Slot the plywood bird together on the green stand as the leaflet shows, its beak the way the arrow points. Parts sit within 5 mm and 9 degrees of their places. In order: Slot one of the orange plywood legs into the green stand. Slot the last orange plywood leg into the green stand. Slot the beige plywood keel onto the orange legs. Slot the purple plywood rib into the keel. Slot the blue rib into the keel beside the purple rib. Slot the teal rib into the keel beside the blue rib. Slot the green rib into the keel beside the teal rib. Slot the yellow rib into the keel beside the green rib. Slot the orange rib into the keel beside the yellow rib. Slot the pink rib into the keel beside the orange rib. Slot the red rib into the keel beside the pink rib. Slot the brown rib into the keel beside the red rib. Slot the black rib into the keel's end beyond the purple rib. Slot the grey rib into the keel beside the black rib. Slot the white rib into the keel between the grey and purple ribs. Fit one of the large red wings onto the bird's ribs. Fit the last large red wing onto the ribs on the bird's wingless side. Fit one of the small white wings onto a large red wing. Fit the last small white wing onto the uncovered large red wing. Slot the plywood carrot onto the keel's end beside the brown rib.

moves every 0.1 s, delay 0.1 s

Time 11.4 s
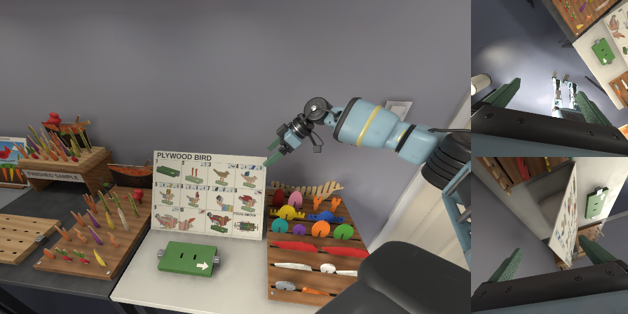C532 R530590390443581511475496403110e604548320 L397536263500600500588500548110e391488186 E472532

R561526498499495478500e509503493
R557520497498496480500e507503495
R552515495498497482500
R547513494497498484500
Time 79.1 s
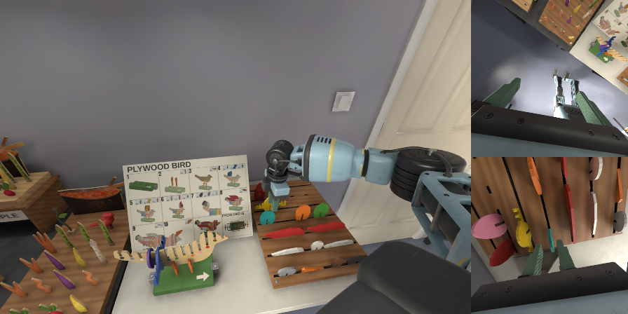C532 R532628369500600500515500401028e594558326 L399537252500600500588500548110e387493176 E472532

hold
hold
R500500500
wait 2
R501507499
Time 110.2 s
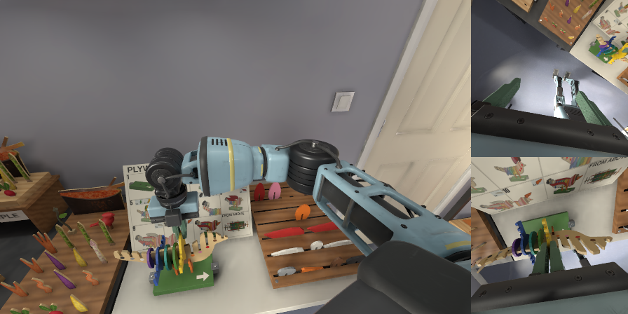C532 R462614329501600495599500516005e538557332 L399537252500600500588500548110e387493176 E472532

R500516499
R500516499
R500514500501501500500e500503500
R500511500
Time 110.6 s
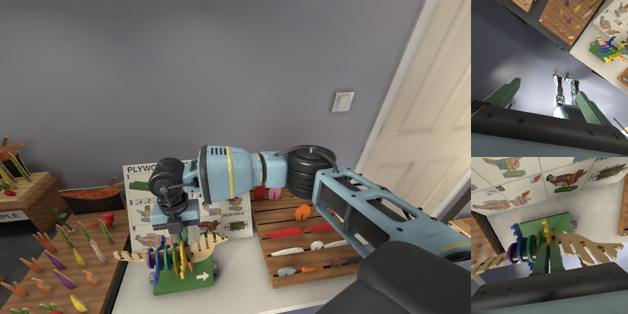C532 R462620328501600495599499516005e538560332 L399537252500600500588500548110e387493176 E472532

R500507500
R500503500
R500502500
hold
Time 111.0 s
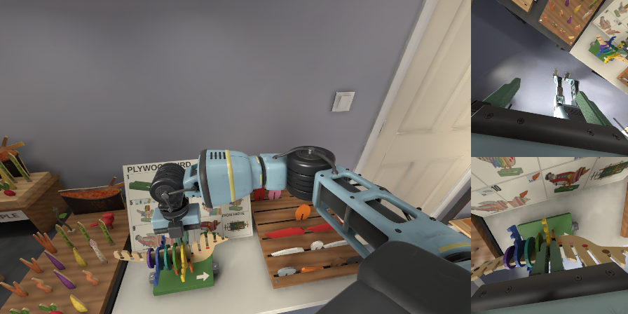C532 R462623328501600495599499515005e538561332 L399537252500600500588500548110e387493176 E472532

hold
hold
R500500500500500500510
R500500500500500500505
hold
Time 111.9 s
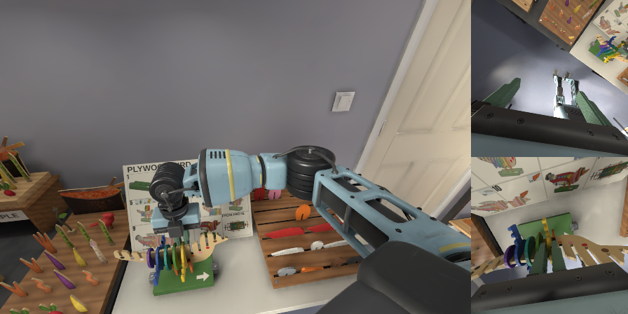C532 R462621328502600495599499515010e538560332 L399537252500600500588500548110e387493176 E472532

R500476501
R504473504500502500500
R512469507500505500500
R523473512500509500518
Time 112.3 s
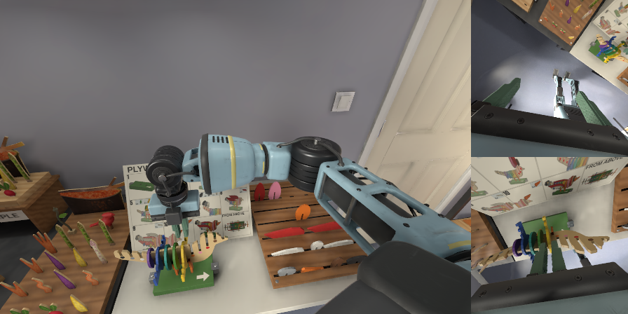C532 R464610329501600496599499513010e539555333 L399537252500600500588500548110e388493176 E472532

R534487516501514500500
R541499518501518500500
R543505519500519500500
R543507519500519500500
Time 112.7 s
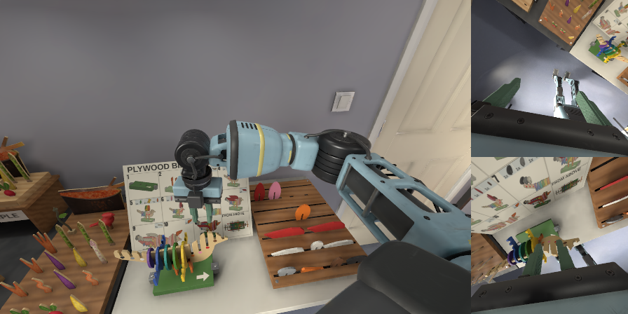C532 R478605336500600497600500491028e553552335 L399537252500600500588500548110e387493176 E472532

R543508518500518500500
R543508518501518500500
R543508518501519499500e539499493
R543508518500519499500e537498491
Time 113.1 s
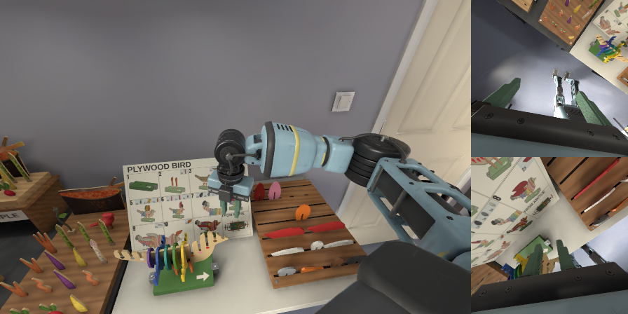C532 R497608344499600498593500463028e572554333 L399537252500600500588500548110e387493176 E472532

R543507519500518500500
R543507519501518500500
R543508518500518499500
R543507518500518499500
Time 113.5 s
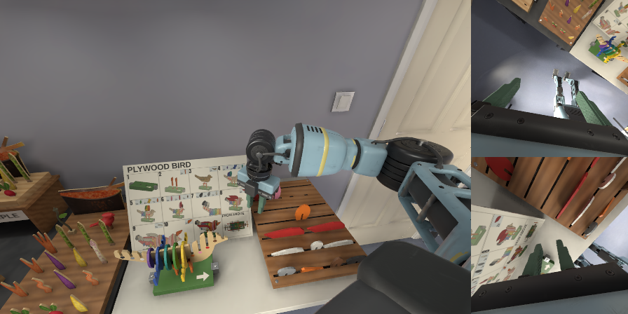C532 R516612352499600498579500439028e587554329 L399537252500600500588500548110e387493176 E472532

R543508519501519499500
R543508519501519500500
R543507519500518500500
R544507518500518499500
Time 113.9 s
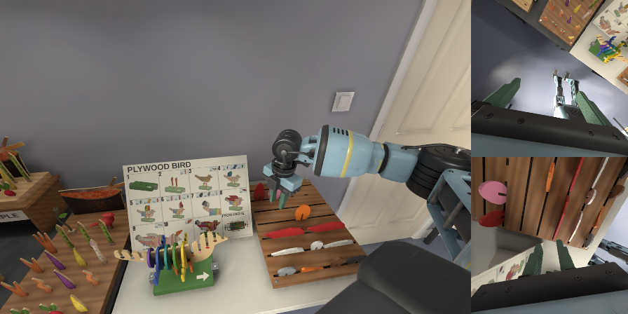C532 R535615361499600499559500419028e600555323 L399537252500600500588500548110e387493176 E472532

R544508518500518499500
R543508518501518499500
R542508518501518499500
R538510516500517500500
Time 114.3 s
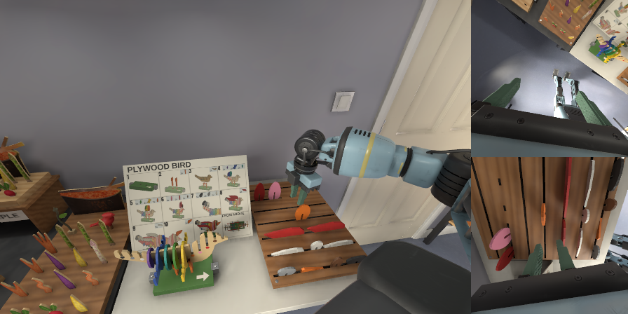C532 R554619368500600500535500406028e608555317 L399537252500600500588500548110e387493176 E472532

R533512514500514500500
R524514510500510499500e504499497
R513515506500506499500
R505512503
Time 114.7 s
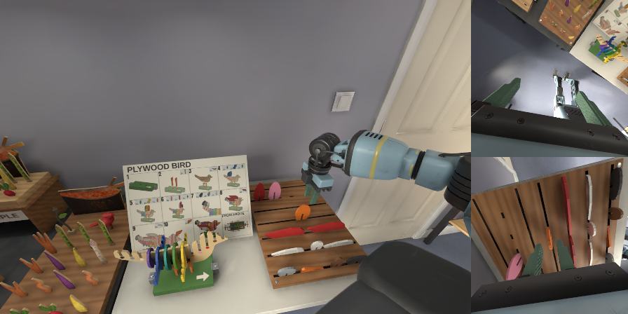C532 R566624374500600499517499401028e612555314 L399537252500600500588500548110e387493176 E472532

R501508501
R500504500501500500500
R500502499
hold
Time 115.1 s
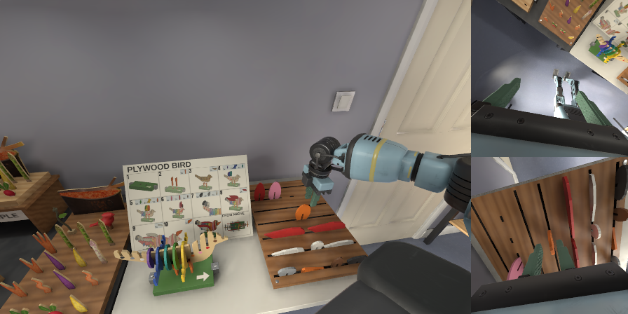C532 R567627374500600500515500401028e612556314 L399536252500600500588500548110e387493176 E472532

hold
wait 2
R500507500
R499513500
R499517500
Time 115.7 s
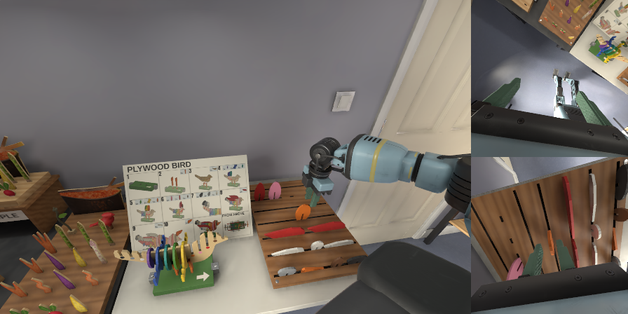C532 R567628374500600500515500401028e612556314 L399537252500600500588500548110e387493176 E472532

R499516500
R500513500
R500508500
R500505500
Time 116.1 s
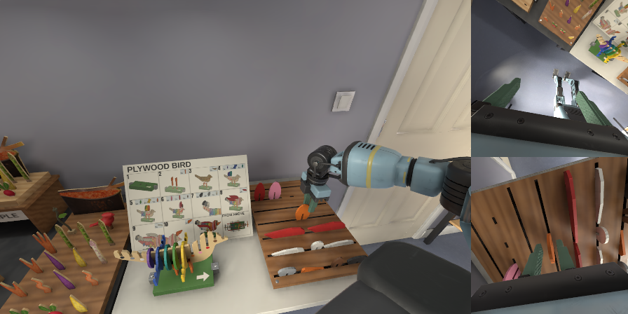C532 R567635374501600500515500401028e611558315 L399537252500600500588500548110e387493176 E472532

hold
hold
R500500500499500501472
hold
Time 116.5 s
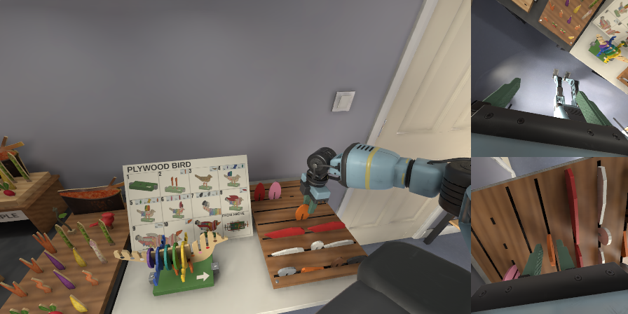C532 R567636374500600500515500401028e611558315 L399536252500600500588500548110e387493176 E472532

R500500500500500500500
hold
R500499500
R500494500
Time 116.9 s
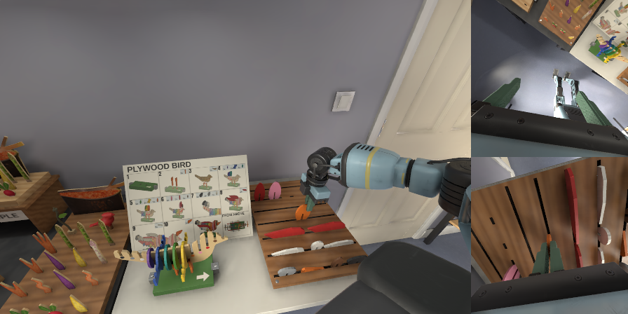C532 R567636374500600500515500401005e611558315 L399537252500600500588500548110e387493176 E472532

R500489500
R500485500
R499481499500499500500
R495473497500497500500
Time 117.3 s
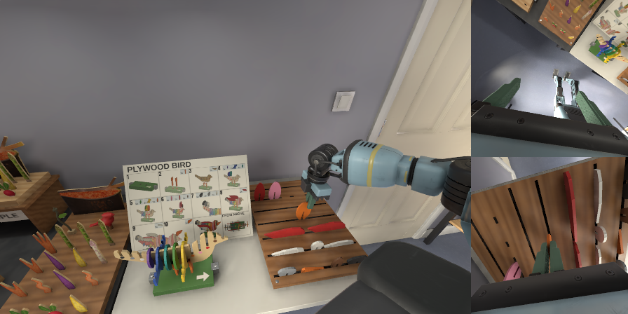C532 R567632374500600500515500401005e611557314 L399536252500600500588500548110e387493176 E472532

R491465494500494500500
R484458489500490500500
R478455484500486499500
R474456481500484499500
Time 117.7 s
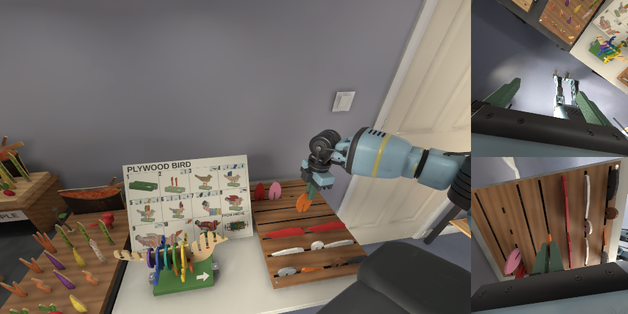C532 R563617371500600500524500403005e613554313 L399536252500600500588500548110e387493176 E472532

R471459480499482500500e496488504
R469463479499481500500
R469466479500482500500
R467471480500482500500
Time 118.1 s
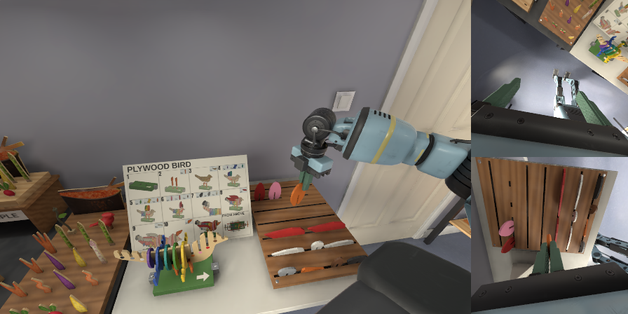C532 R551599362500600500549500413005e611549315 L399536252500600500588501548110e387493176 E472532

R464475481499481500500
R461479481499481500500
R460483481500482500500
R458487482500482500500
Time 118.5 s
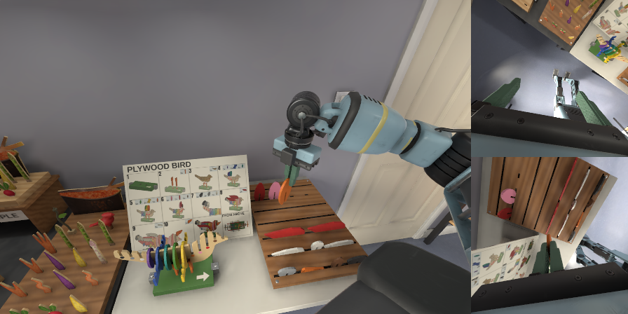C532 R535588354500600500571500430005e603546321 L399536252500600500588501548110e387493176 E472532

R457490482500481500500e469492516
R454494483500481500500
R453497484500482500500
R452500483500482501500
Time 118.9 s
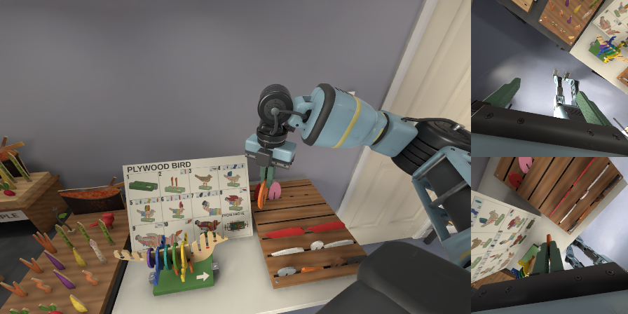C532 R516583346501600501588500453005e589544328 L399537252499600500588501548110e387493176 E472532

R452500483500482501500
R452500483500481500500
R451501484500481500500e455496507
R451503484500482501500e455496504
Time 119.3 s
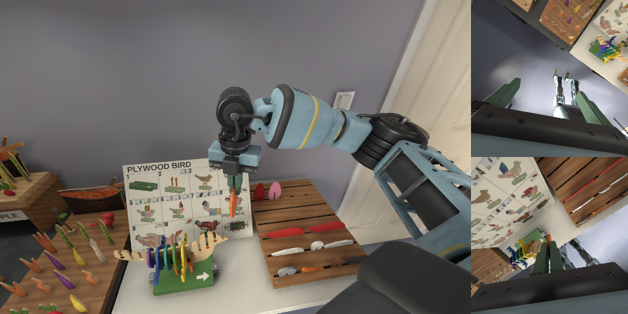C532 R496583339501600500598500479005e570543333 L399537252500600500588501548110e387493176 E472532

R453507484500482501500
R457512485500483501500
R463517487500486500500
R475520491501491500500
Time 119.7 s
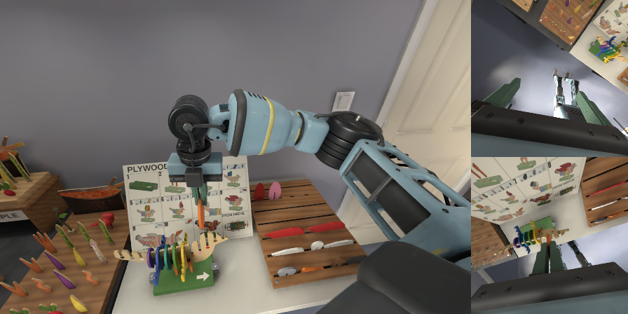C532 R475586332500600500600500506005e551543334 L399537252500600500588501548110e388493176 E472532

R486521495500495501500
R495518498500498501500
R499513500
R500508500
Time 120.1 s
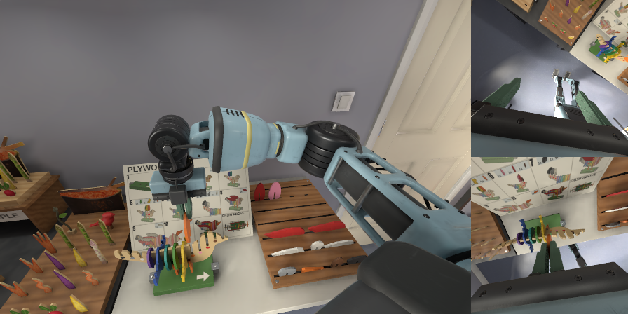C532 R468595329500600501599500515005e544547334 L399537252500600500588500548110e387493176 E472532

R500505500
hold
R500501500
hold
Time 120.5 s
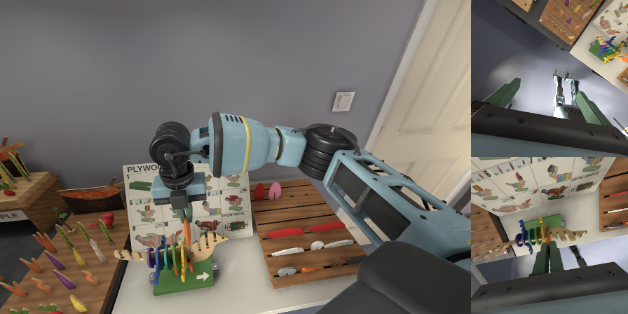C532 R468597329499600501599500515005e544549334 L399537252500600500588500548110e387493176 E472532

hold
hold
R501506500499500499500
R501511500
R500515500499501499500
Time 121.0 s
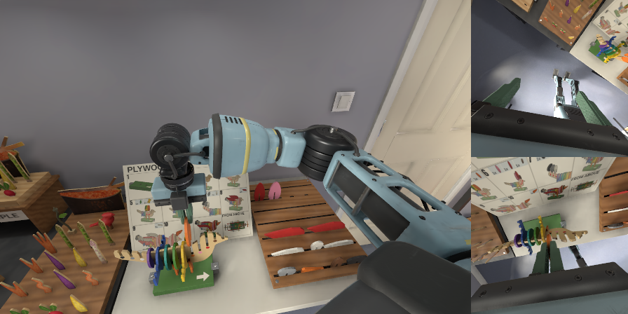C532 R468599329500600500599500515005e544549334 L399537252500600500588500548110e387493176 E472532

R500516500
R500516500
R500516500
R500515500
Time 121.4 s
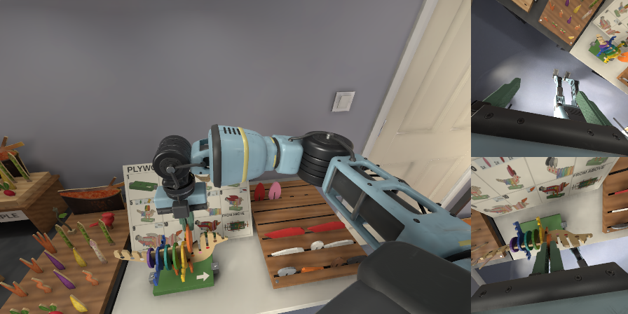C532 R468606329501600499599499514005e544553334 L399537252500600500588500548110e387493176 E472532

R500513500
R500511500
R500510500
R500509500
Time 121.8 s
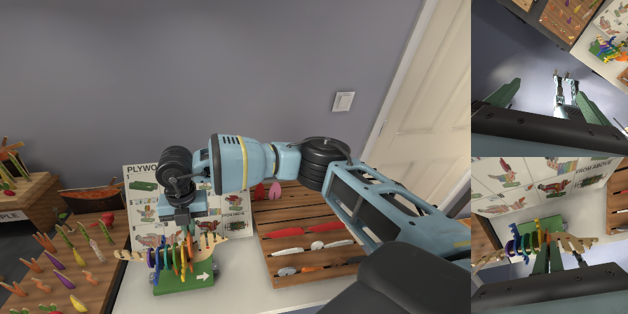C532 R468611329501600499599499514005e544556333 L399537252500600500588500548110e387493176 E472532

R500511500
R500514500
R500516500501499500500
R500514500
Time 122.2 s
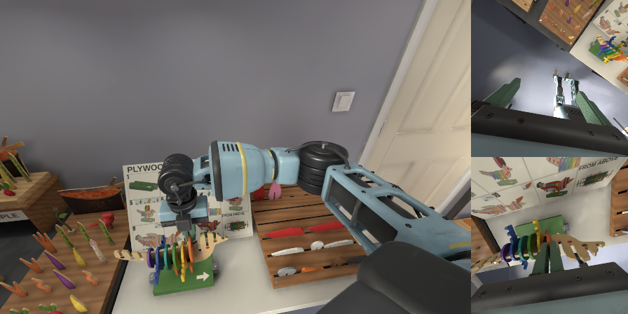C532 R468617329501600500599499515005e544558333 L399537252500600500588500548110e387493176 E472532

R500512500
R500509500
R500506500
R500503500
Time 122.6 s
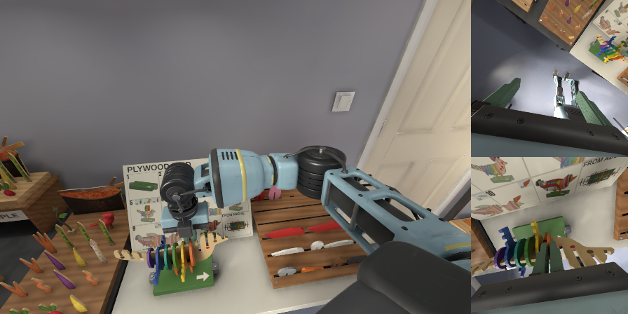C532 R468622329501600500599499515005e544561333 L399537252500600500588500548110e387493176 E472532

hold
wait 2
R500500500500500500510
R500500500500500500505
hold
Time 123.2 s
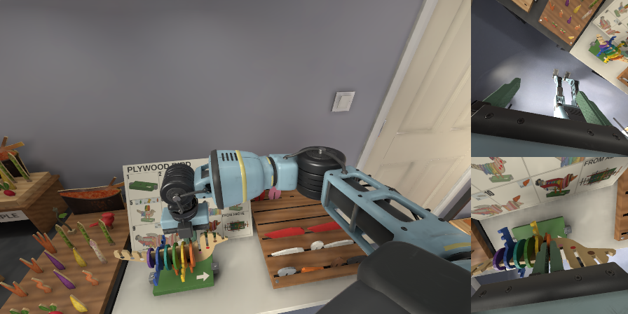C532 R468622329501600500599499515005e544561333 L399537252500600500588500548110e387493176 E472532

hold
R500495500
R500486500
R500478500
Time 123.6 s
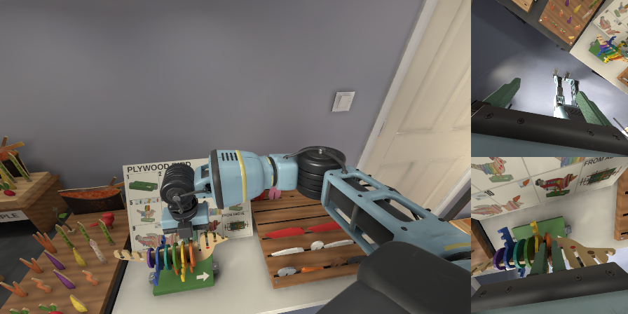C532 R468621329501600500599499515009e544561333 L399537252500600500588500548110e387493176 E472532

R500476500
R505473503500502500500
R514470509500506500500
R524472516500511500500
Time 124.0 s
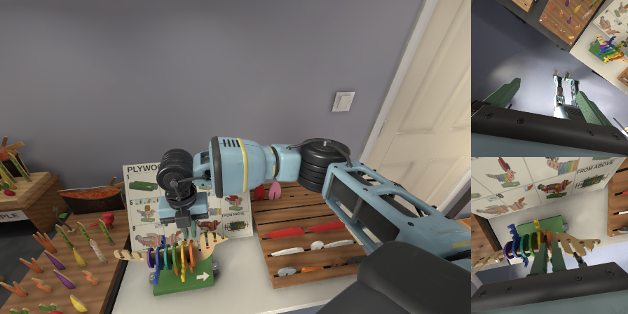C532 R469611329501600500599499514009e545556334 L399537252500600500588500548110e388493176 E472532

R533481521500516500500e533487503
R538489524500518500518
R539495525499519500500
R539497526500519500500
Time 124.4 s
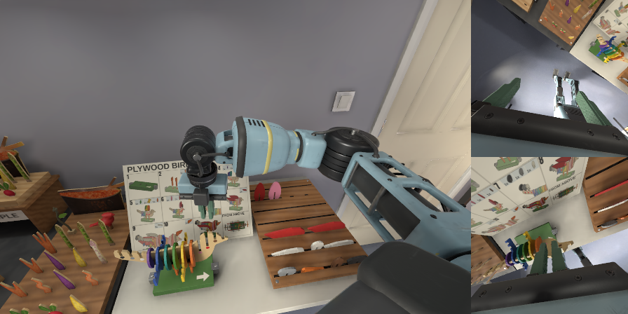C532 R482602338500600501600500493015e558551335 L399537252500600500588500548110e387493176 E472532

R539499525500519500500
R539500525500519500500
R539501525500518500500
R538501526500518500500
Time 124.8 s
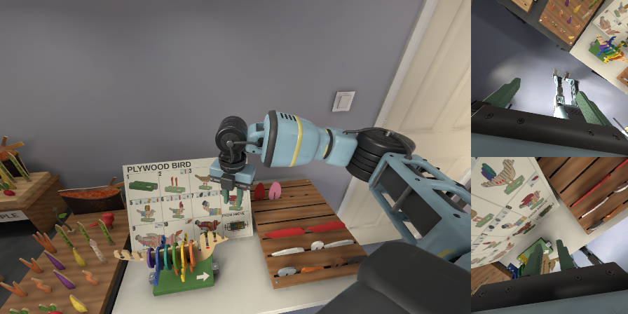C532 R499601349500600500593500464027e574551333 L399536252500600500588500548110e387493176 E472532

R536501527500519499500
R535502528500519499500
R533503529500518500500e518498493
R532504530500518500500e514498494
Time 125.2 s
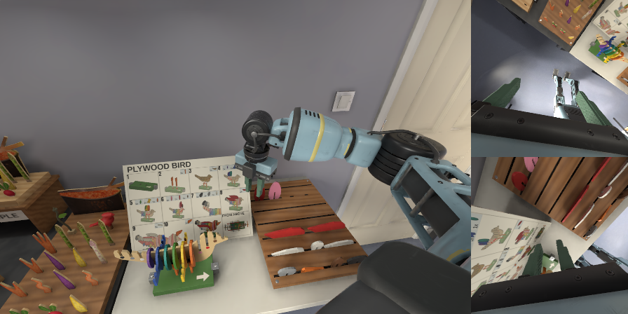C532 R515602360501600500580499440027e585551330 L399536252500600500588500548110e387493176 E472532

R530504531500519500500e510499496
R528507532500519500500
R526507534500518500500
R524507536500518500500
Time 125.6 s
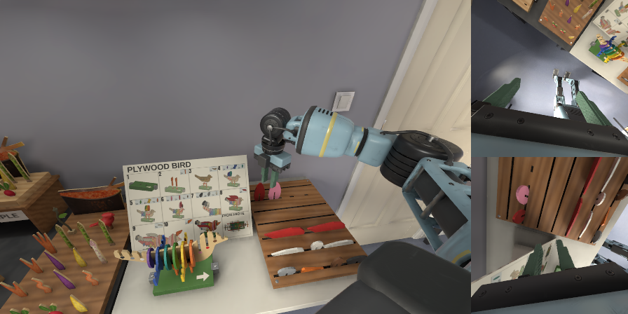C532 R528604374500600499560499420027e589551328 L399537252500600500588501548110e387493176 E472532

R522510536501519500500
R521513536501518500500
R521517537500518500500
R518521533500516500500
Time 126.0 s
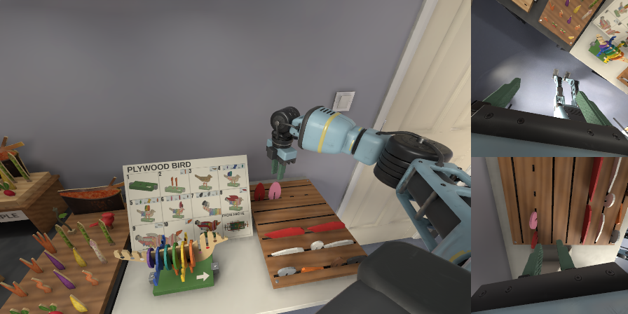C532 R538608390500600499535499406027e586553330 L399537252500600500588500548110e387493176 E472532

R514526525501513499500
R508526516501508499500
R504522508
R501514503501501500500
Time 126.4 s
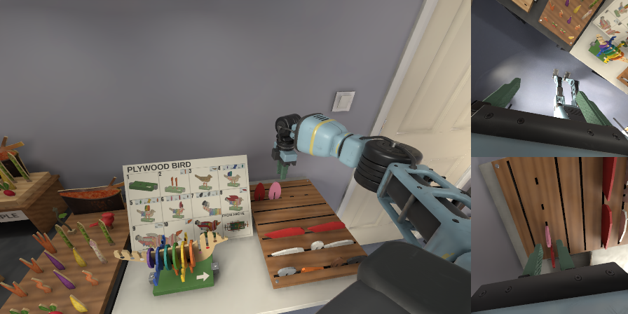C532 R545619401500600499516499401027e577557332 L399537252500600500588500548110e387493176 E472532

R500509501
R499504500
hold
R500501500
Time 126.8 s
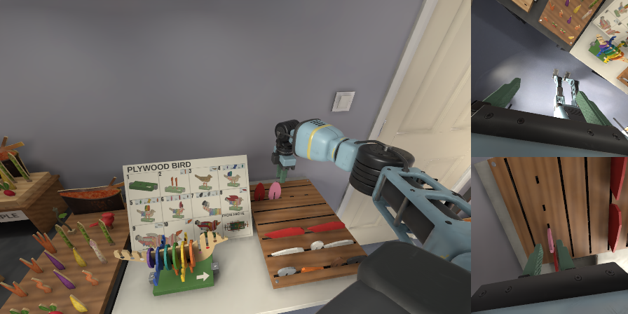C532 R545623402500600500515500401027e576559332 L399537252500600500588500548110e387493176 E472532

hold
hold
hold
R500506500
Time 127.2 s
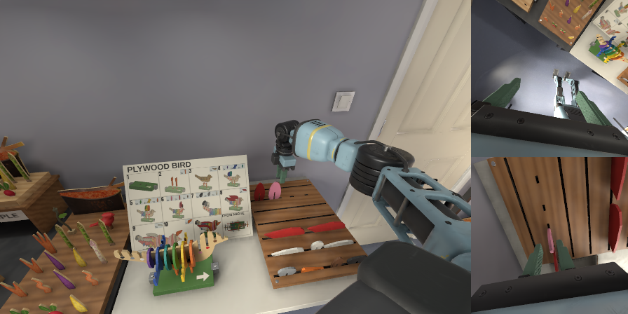C532 R545623402500600500515500401027e576559332 L399537252500600500588500548110e387493176 E472532

R501513500
R501517500
R501516500
R500513500
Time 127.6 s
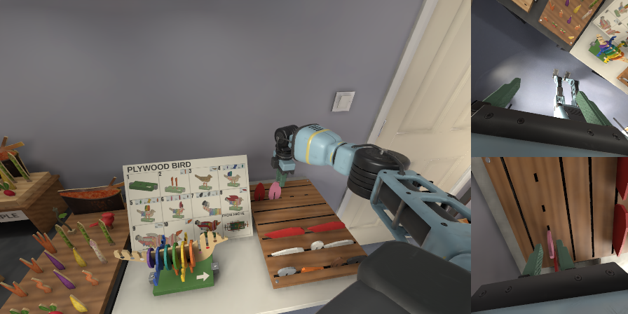C532 R545629402500600500515500401027e575561332 L399537252500600500588500548110e387493176 E472532

R500509500
R499505500
R500503500
hold
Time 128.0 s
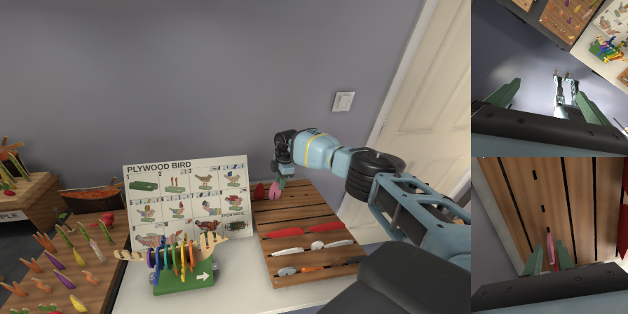C532 R545632402500600500515500401027e574563332 L399537252500600500588500548110e387493176 E472532

hold
R500500500500500500472
hold
hold
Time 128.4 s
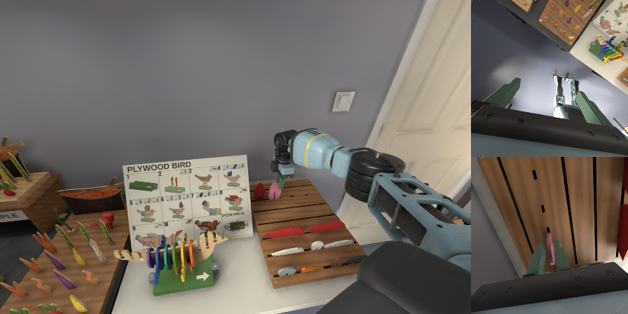C532 R545632402500600500515500401011e574564332 L399537252500600500588500548110e387493176 E472532

hold
R500499500
R500494500
R500489500
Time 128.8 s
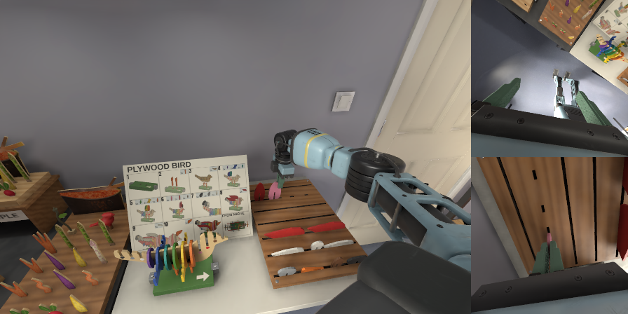C532 R545632402500600500515500401005e574564332 L399537252500600500588500548110e387493176 E472532

R500485500
R499481499
R497473495500497500500
R495465489500494500500
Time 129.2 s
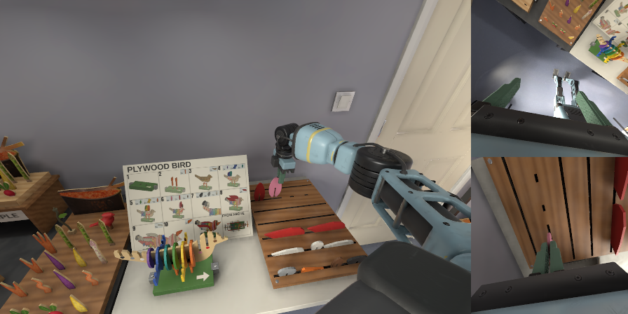C532 R545625401500600500516500401005e575561332 L399537252500600500588500548110e387493176 E472532

R490459481500491500500
R487457475499487500500
R484458470499485500500
R482459467499484500500e516482494
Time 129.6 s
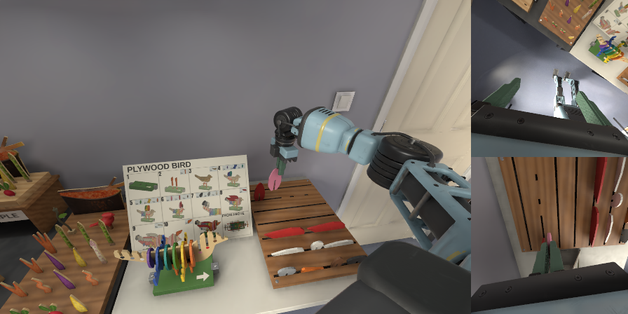C532 R540607393500600500532500405005e584554330 L399537252500600500588500548110e387493176 E472532

R481462465500483500500
R480464465500482500500
R477468465499481500500
R475472466499481500500
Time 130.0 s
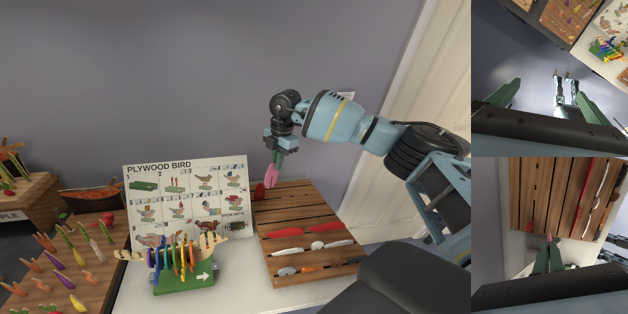C532 R532591378500600501555501416005e589547328 L399537252500600500588500548110e387493176 E472532

R473476468499481500500
R472480469499482500500
R470485471500482500500
R469489472500481500500
